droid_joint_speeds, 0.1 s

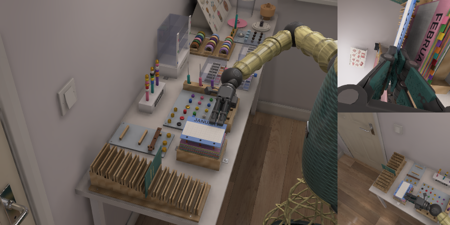R joints 46 70 116 137 -51 -24 28, 502 -62 134, 10 97 -21, -2 -21 -98, 2. Torso joints 565. Base. Camera 425 1062 1091, 17 -75 -64, -97 -23 1

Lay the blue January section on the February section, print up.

[-0.07, -0.02, -0.02, -0.04, 0.04, 0.01, -0.13, 1.00, 0.000, 0.000, 0.000, 0.00]
